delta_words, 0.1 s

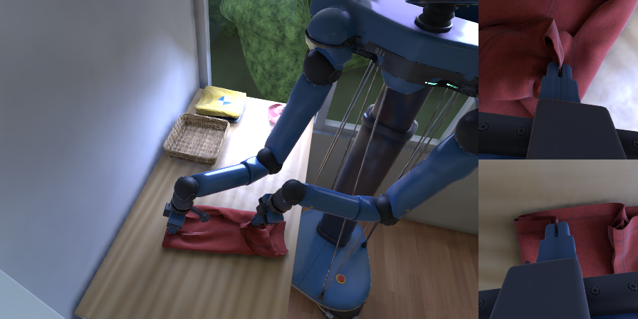R -202 1004 557, -30 95 -9, 8 11 99, 2. L 89 990 584, -44 90 7, -21 -18 96, 3. Base. Camera 1036, 2 75 66, 100 -3 0

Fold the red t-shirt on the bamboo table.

R down 2 away 1 tipaway 0 close 2 L right 1 down 2 away 3 tipleft 1 open 2 B500500500
